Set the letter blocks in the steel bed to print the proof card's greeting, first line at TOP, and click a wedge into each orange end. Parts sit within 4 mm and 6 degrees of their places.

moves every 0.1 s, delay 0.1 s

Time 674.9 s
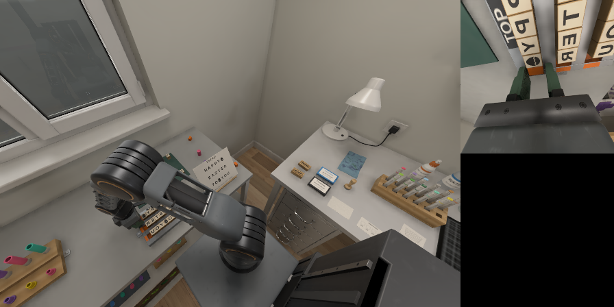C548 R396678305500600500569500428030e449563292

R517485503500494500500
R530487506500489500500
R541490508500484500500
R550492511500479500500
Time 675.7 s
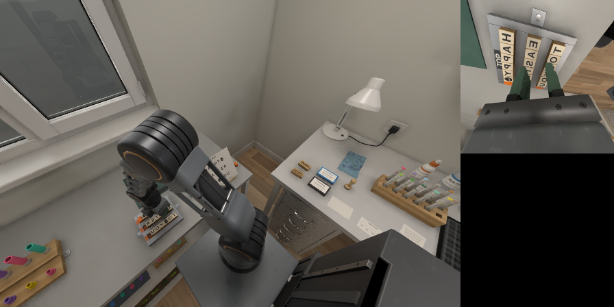C548 R427667312499600501595501467030e471546294

R548487532502463500500
R547489535501462501500
R546491536501464501500
R547495536502466501500
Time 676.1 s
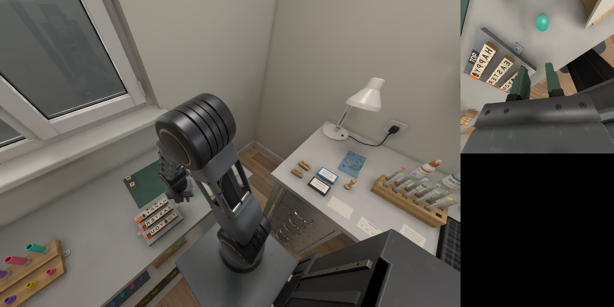C548 R449662326496600500598503522030e486540296

R549500534503468500500
R551504532503471500500
R552506530502473500500
R552508529502474500500
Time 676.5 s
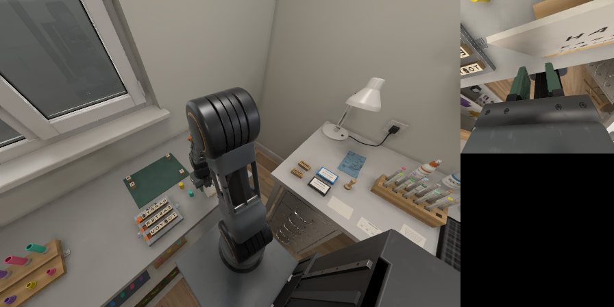C548 R470661341494600501576504565030e495539300

R552510529503474501500
R552511529503473501500
R550512531503472500500
R546513536504468500500
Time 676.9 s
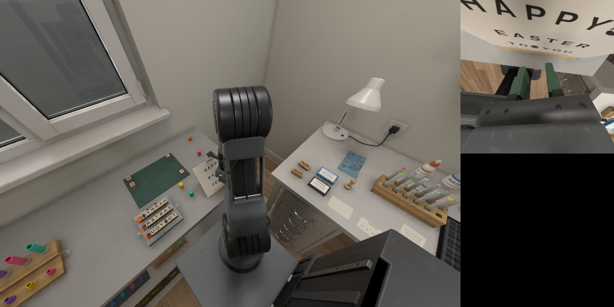C548 R493665353491600501543502590030e503542310

R540513542505463501500
R527511547506459502500
R513510550507457502500
R500509546507461501500
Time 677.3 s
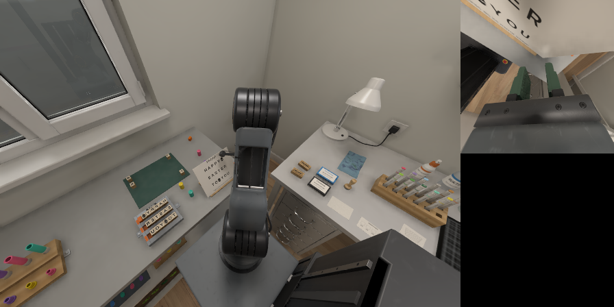C548 R510670370488599502489496599030e512549323

R493507538506469501500
R491505526505478501500
R493503516503487501500
R497501508501494501500
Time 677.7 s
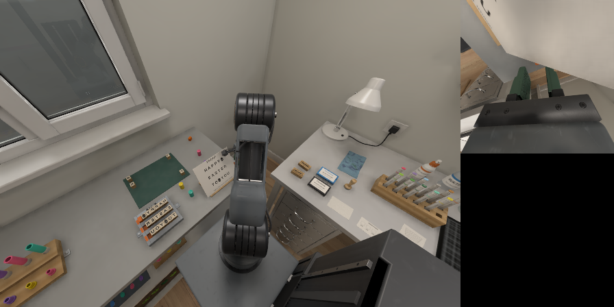C548 R508673386484599504444488582030e512557332

hold
hold
hold
R499507500501502499500
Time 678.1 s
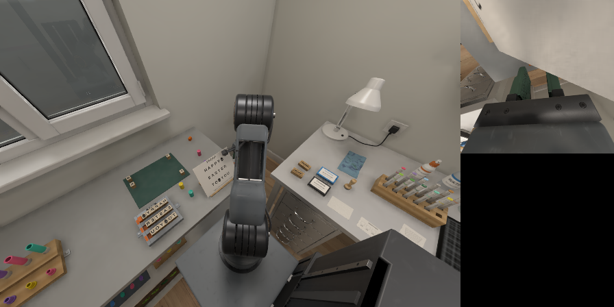C548 R508674388483598504440487579030e512558333

R499513499
R500514499500501500500
R500513500500501500484
R500509500
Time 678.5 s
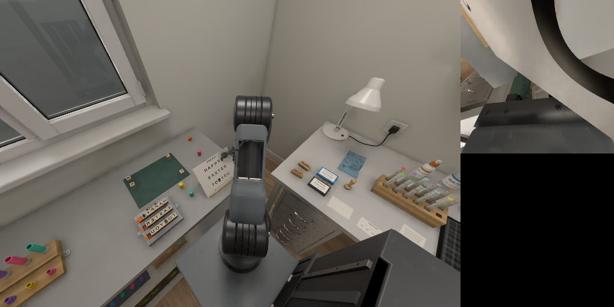C548 R507679388484599505442487580030e512560336

R500505500
hold
hold
hold
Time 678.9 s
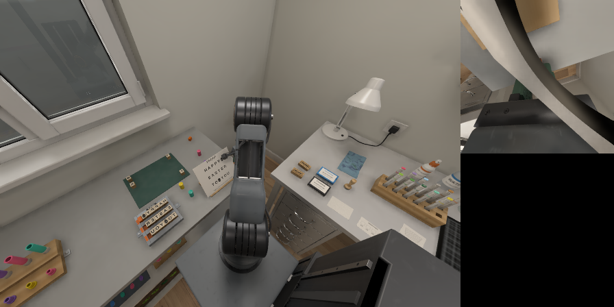C548 R508681388484599505442487580023e512562337

hold
hold
R500494500
R500485499
R504477494499505499500
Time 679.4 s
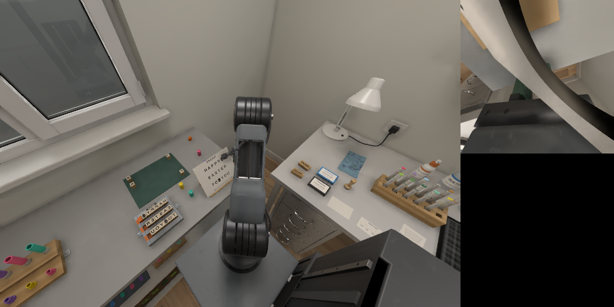C548 R508680388484599505442487580023e512561336

R509476488498512497500
R513480477496522495500
R513485466494530493500
R502490457495535491500
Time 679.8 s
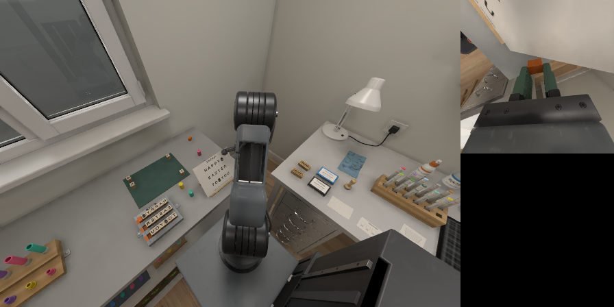C548 R511670382489599505458491590023e512553328

R488494452496537490500
R474497453497534492500
R466499457499530494500
R461499460500527495500
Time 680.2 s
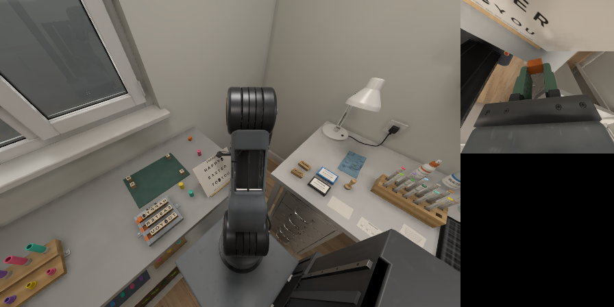C548 R507667363504600501509499600023e507545316

R458499462500526496500
R456500464501526497500
R454500465501527497500
R452500466502528497500
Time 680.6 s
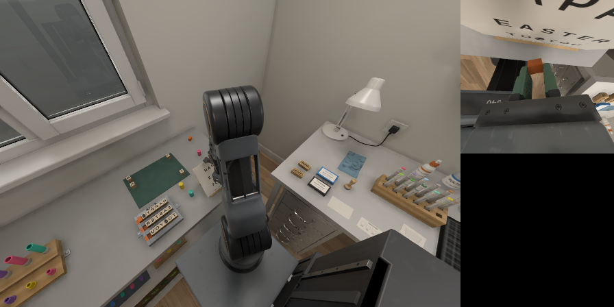C548 R489666346511599500548495587023e497542308

R451500467503529498500
R452500466503531498500
R452500465504534499500
R450501467504537499500
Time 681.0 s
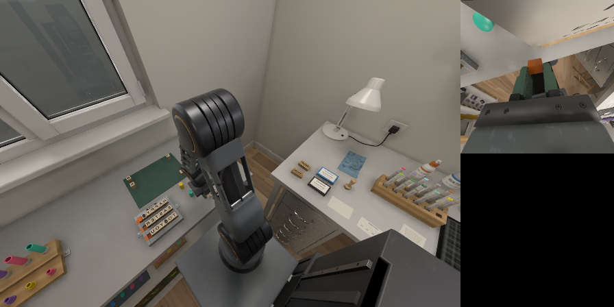C548 R468666330516599499581488557023e487541301

R448501468504538499500
R446501470505537499500
R445501471505537499500
R445502472505535500500
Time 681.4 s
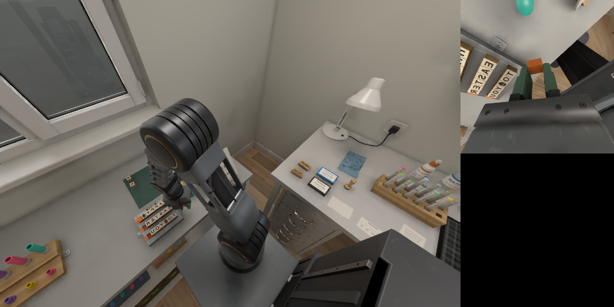C548 R446666316517599498599483504023e476544296

R444503473505532500500
R442505474504530500500
R443507475504529501500
R451508479504524501500
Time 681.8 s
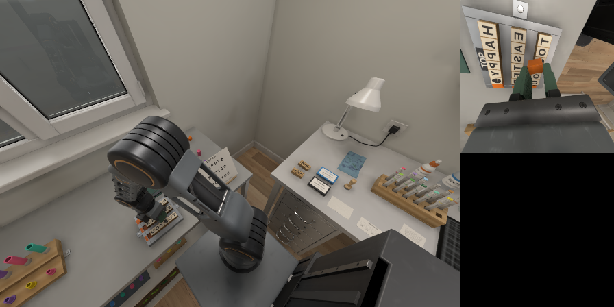C548 R422667305517599498588484455023e463550292

R460508483503519501500
R472506488501513501500
R483504492500507500500
R492502496500503500500
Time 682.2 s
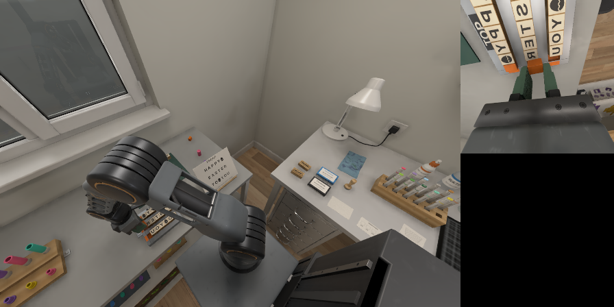C548 R405671297515599498570487430023e453558288

hold
hold
hold
R501504502499500499500
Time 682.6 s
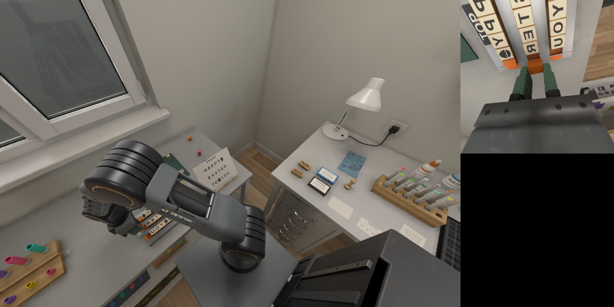C548 R403671296515599497568487428023e452559288

R502508503498500498500
R502509503498500499500
R502507502
R502505501
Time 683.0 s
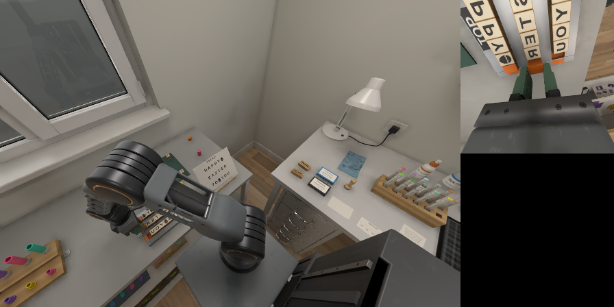C548 R403674297517598495568485429023e450561289

R501503500
R500502500
R499502501
R499502501
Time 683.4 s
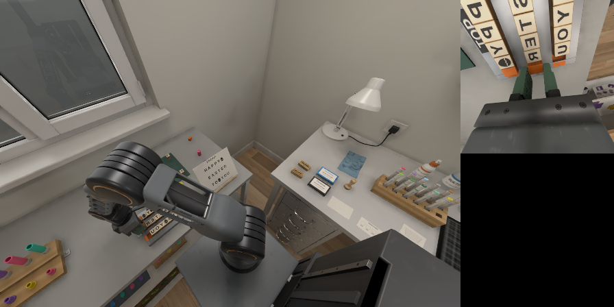C548 R403676297517598495568485429023e450562289

R499502501501500501500
R500503500503500503500
R500505499505500504500
R500506499505500505500
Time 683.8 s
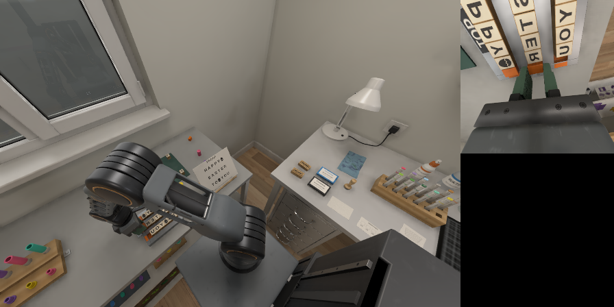C548 R403677297514599498568489428023e449562289

R500505499505500505500
hold
hold
R499500500
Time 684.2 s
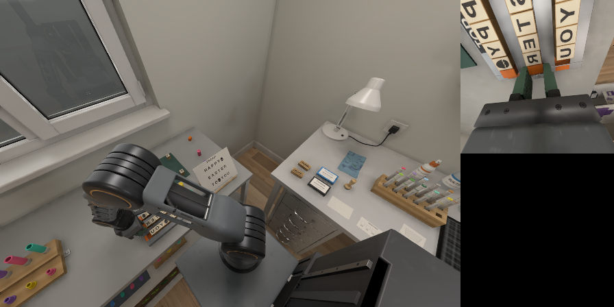C548 R404678297509600504569496427023e450561287

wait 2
R499503500
R500506500
R500509500
R500511500
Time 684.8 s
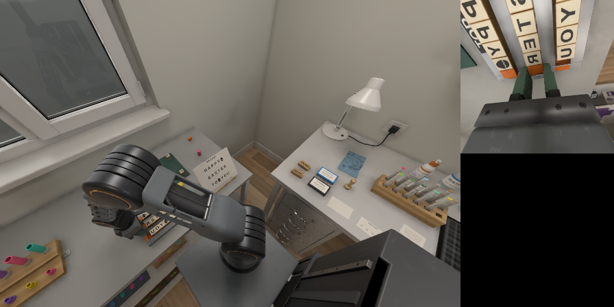C548 R403679297509599504569496427023e449561287

R500511499
hold
hold
R500506499
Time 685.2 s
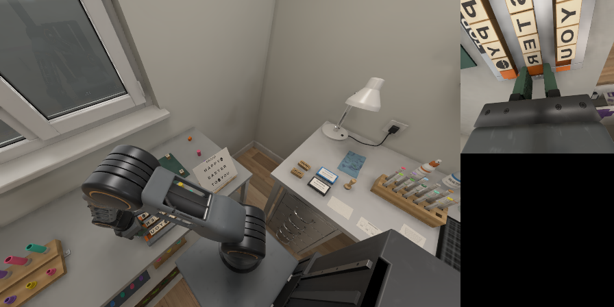C548 R403679297509599505569497428023e449561287

R500502500
R500500500
R500498499
hold
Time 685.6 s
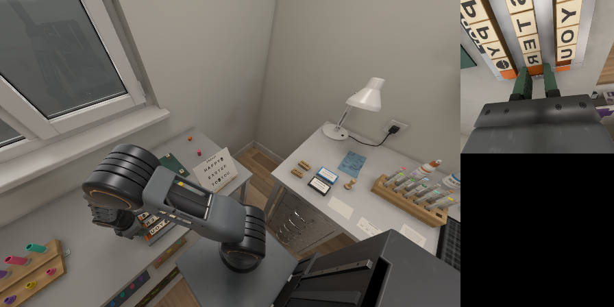C548 R404679297509600504569497428023e450561287

hold
R500500500500500500500
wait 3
R500500500500500500510
R500500500500500500507
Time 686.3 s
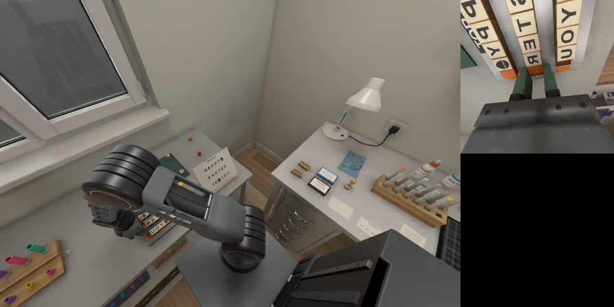C548 R404679297509600504569497428023e450561287

hold
hold
hold
hold
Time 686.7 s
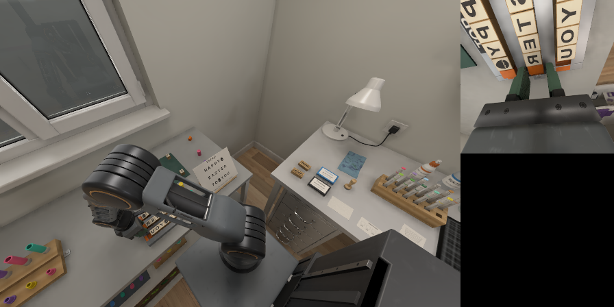C548 R403679297509600504569497428030e450561287

hold
hold
R500492500499500500500
R500484501
R501483507501500500500
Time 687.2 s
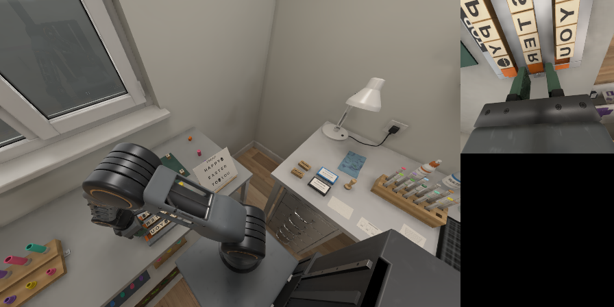C548 R403676297509600503569496428030e451560287

R503486516502499500495
R506491530503497501500
R508494542504496501500
R510496551505495500500
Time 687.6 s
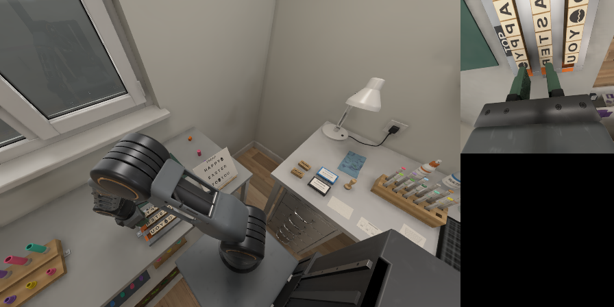C548 R405671307508599507571500430030e455556290

R511498557506495500500
R511499560506495501500
R511499561506494501500
R511499560506494500500
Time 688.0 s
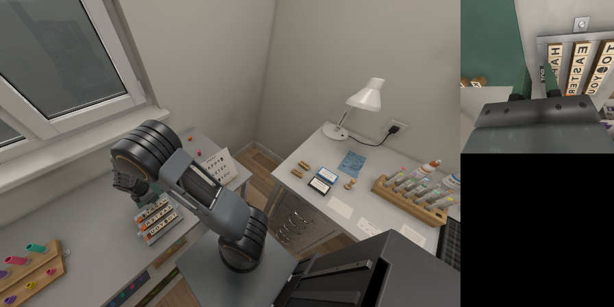C548 R410670332506599516577506436025e458557300

R511499560507495500500
R511498561507495500500
R512498561506494500500
R511499560506494500500
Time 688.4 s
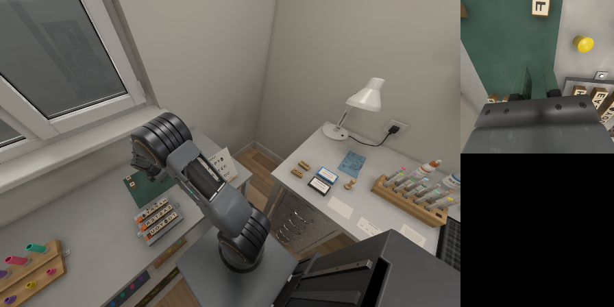C548 R415669359504597525582511443025e461559311

R511499560507495500500
R511499561507495500500
R511499560507494499500
R511499560507494499500
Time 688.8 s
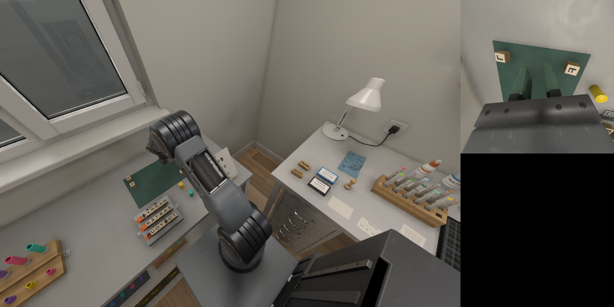C548 R420669386502594534586516452025e464565322

R511499560507495500500
R511499561507495500500
R511501561507495499500
R511503560507495499500
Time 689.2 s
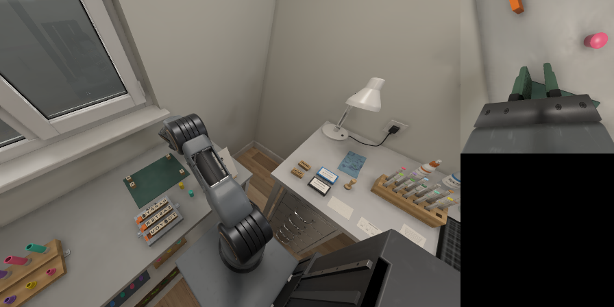C548 R425668413500590543590519460025e467575333

R510505558507495499500
R509506551506495499500
R507507541505496499500
R504505528
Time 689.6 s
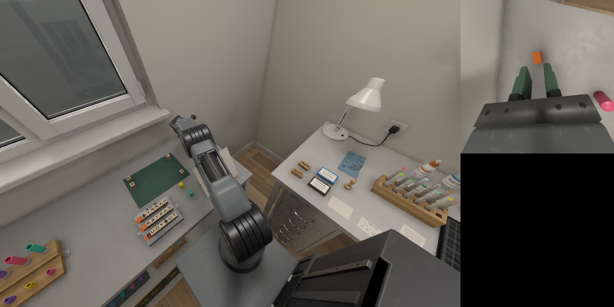C548 R429671436498586550593520469025e469591343

R502503517502499500500
R500501508502499500500
hold
hold
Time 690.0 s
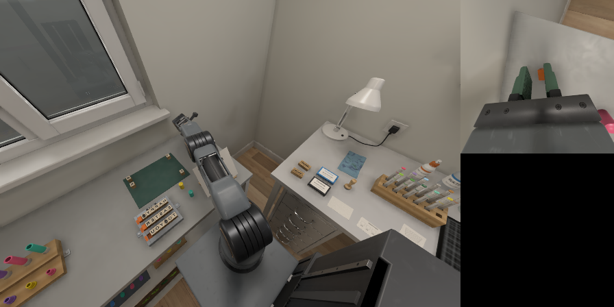C548 R430672443497585553593521471025e471602346

hold
R500504500500501500500
R500509499
R499512499500501500500
R499512500500501500500
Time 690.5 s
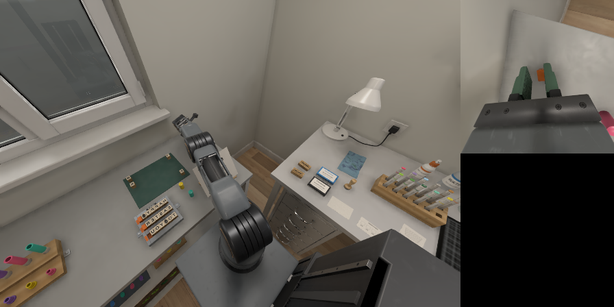C548 R430674443498585553593521470025e470603346

R500512500
R500510500500500500483
R500507500
R500504500
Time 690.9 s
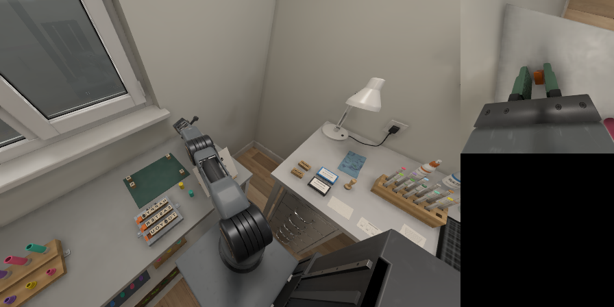C548 R430679443498585553593521469025e470607347

R500502500
hold
hold
hold
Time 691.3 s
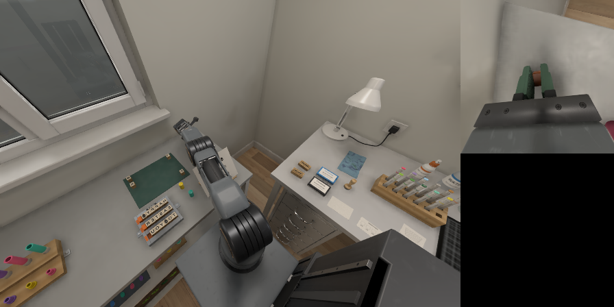C548 R430680443498585553593521469015e470608347

hold
R500493499
R500484499
R500476500
R500476499
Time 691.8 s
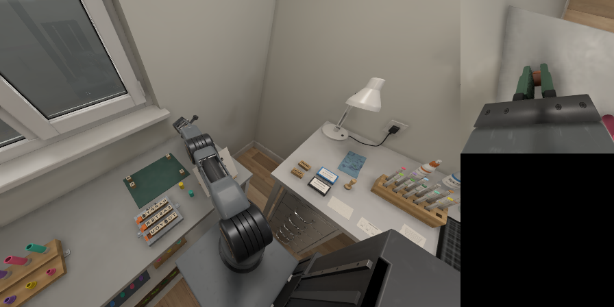C548 R430675442498585553593521469015e470605347

R498480494500500499500
R496485486500500498500
R494490475499500497500
R492495466498500496500
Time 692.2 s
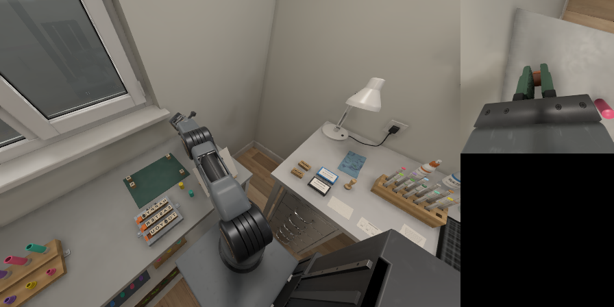C548 R429667438500585553593519469015e470595344

R490498458498499496500
R489500452498499495500
R488500450498499494500
R488500450498499494500
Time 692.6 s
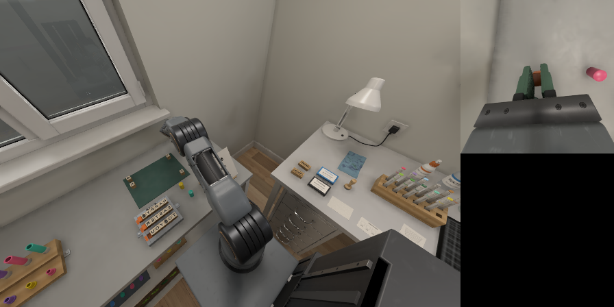C548 R424666418505586551595512470015e466581336

R488502450498499495500
R489505451498499495500
R490509457498500495500
R491513466498500496500
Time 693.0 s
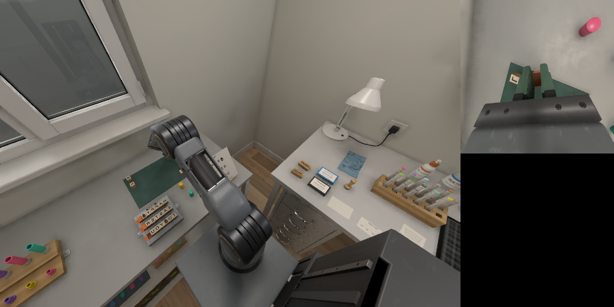C548 R419668397511586549596504472015e462572326

R494515477
R497515486
R499512494500500499500
R499508499
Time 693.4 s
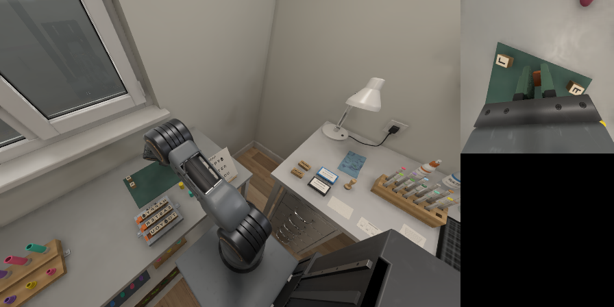C548 R417674387514587548596500472015e458572323

R499503500
hold
hold
hold
R501505500
